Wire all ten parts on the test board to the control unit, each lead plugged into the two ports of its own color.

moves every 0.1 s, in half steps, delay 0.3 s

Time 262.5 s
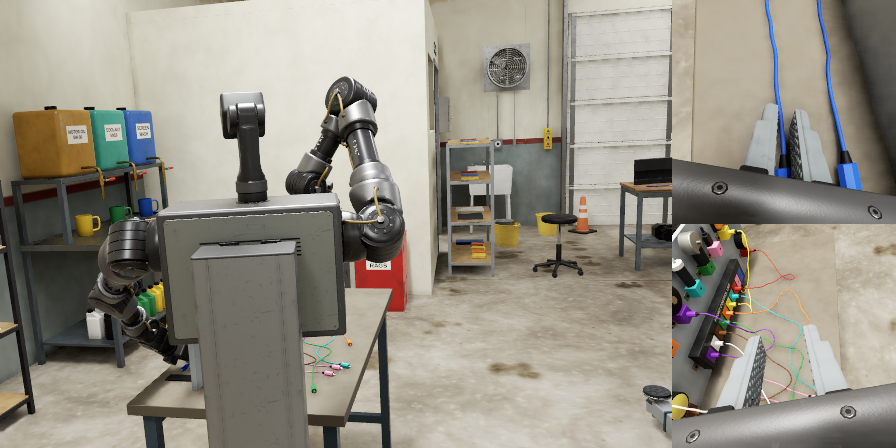C510 R486580675498547588600500503033e510490621 L368695720535567566589500454012e346606627

L503502501500500500497
hold
hold
L503476501
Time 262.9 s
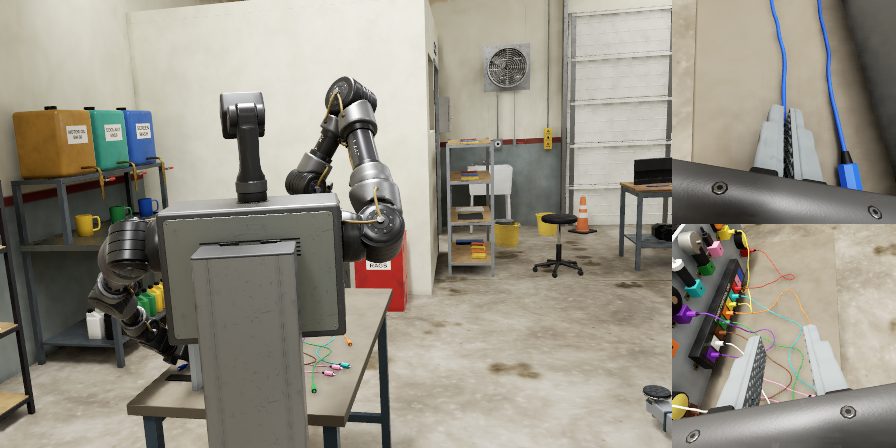C510 R486580675498547588600500503033e510490621 L368695720534567566589500454004e346606627

L502448499
L498412494500500500506
L496398482
L493386473
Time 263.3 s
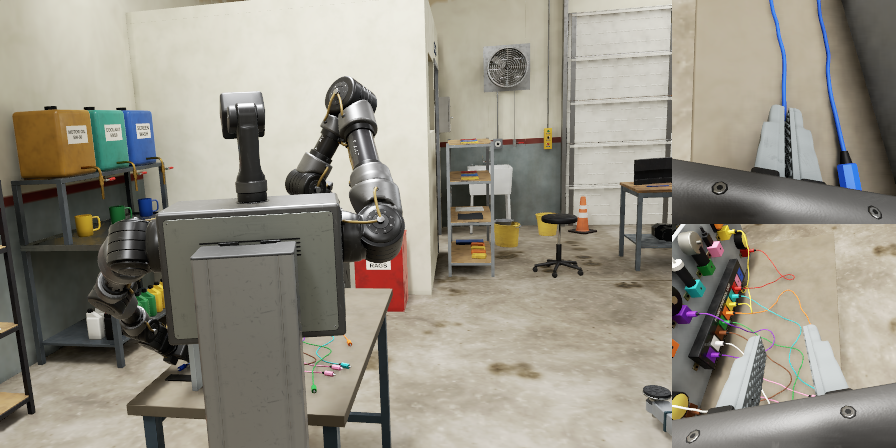C510 R486580675498547588600500503033e510490621 L368695720534567566589500454002e345605627

L494390466e431406474
L492392461
L491392459500498500500
L490394455498494501500
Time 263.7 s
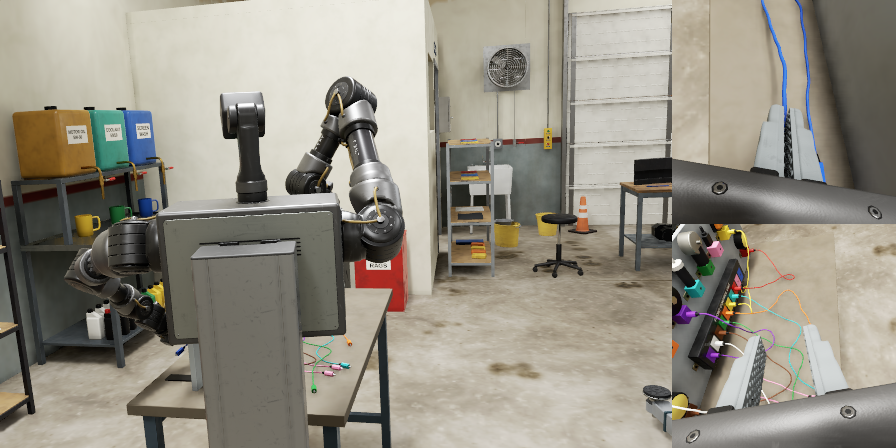C510 R486580675498548588600500503033e510490621 L368675718534567566589500454003e331588625

L491392452498492501500
L489392451498490501500
L489394453499488498500e459438450
L487394454499484498500
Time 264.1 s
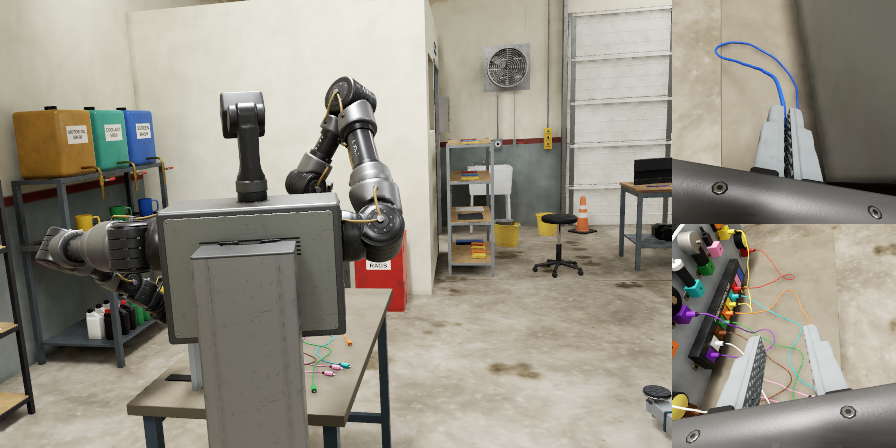C510 R486580675498548588600500503033e509490621 L366654710533567567590500456003e319572617

L487394454498482501500
L487394454498482501500
L487396454498482501500
L489394451498480501500e485446461
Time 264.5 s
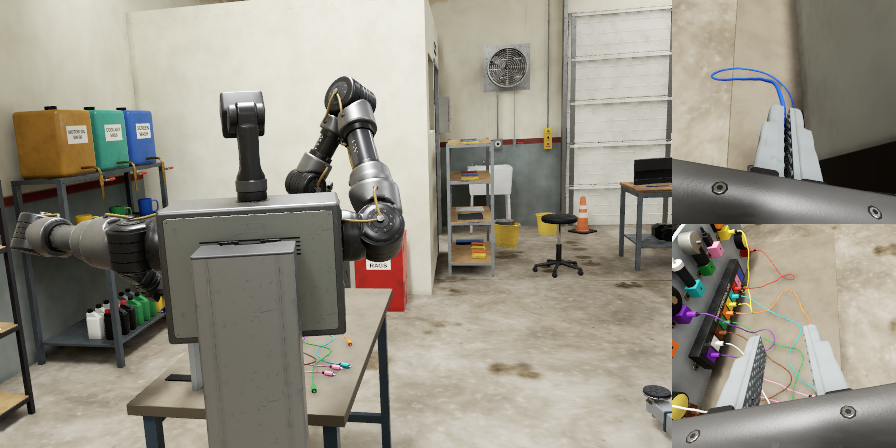C510 R486580675498547588600500503033e509490621 L364633700527567569593500464003e310560607

L489394451498480501500e495438470
L491396451498480501500e498442473
L492396448496478501500e504438480
L494398447496478501500
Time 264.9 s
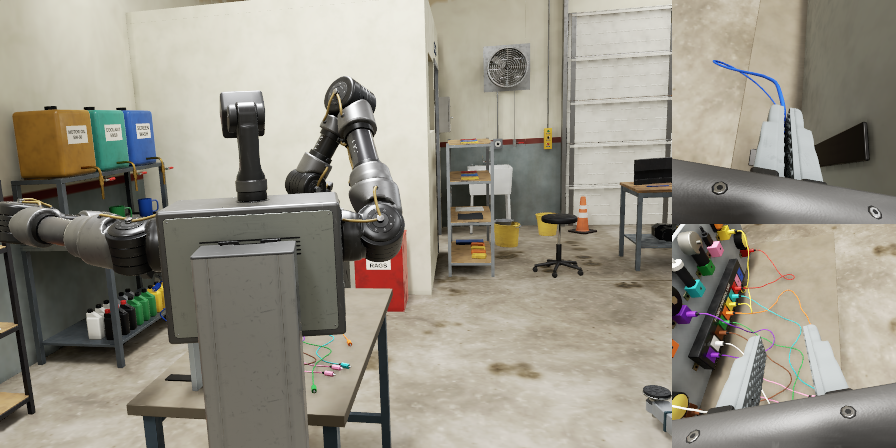C510 R486580675498548588600500503033e509490621 L362615692519568571596500474003e306550598

L496398447498478501500
L497398444498476501500
L498398442497478499500e525416480
L498398442496478499500e531396465
